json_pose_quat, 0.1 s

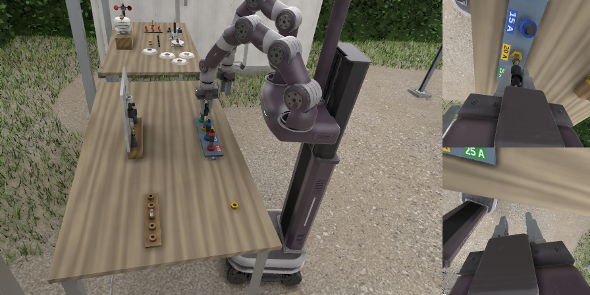R 299 -338 121, -1 0 -100, 55 -84 -1, 39. L 394 -120 119, 0 0 -100, 96 28 0, 24. Base. Camera 386 1118 815, -5 -81 -59, -100 1 8
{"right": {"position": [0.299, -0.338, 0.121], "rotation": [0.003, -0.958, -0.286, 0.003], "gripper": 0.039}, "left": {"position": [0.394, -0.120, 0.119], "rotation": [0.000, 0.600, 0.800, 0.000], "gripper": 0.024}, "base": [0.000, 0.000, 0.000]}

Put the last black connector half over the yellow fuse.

{"right": {"position": [0.299, -0.338, 0.120]}, "left": {"position": [0.393, -0.121, 0.117], "rotation": [-0.001, 0.589, 0.808, 0.000], "gripper": 0.000}}
